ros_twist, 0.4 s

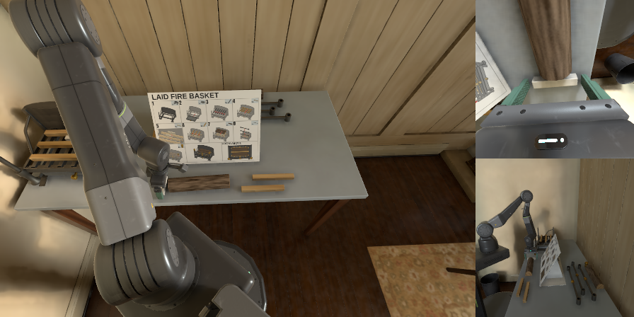R 360 -187 18, 13 12 -99, -64 76 1, 101. Base. Camera -124 -57 809, 34 -43 -83, -78 -62 0

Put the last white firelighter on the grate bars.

twist: {linear: {x: 0.000, y: 0.001, z: 0.000}, angular: {x: 0.00, y: 0.00, z: 0.00}}
gripper: {position: 0.098}
cmd_vel: {linear: {x: 0.000, y: 0.000}, angular: {z: 0.000}}
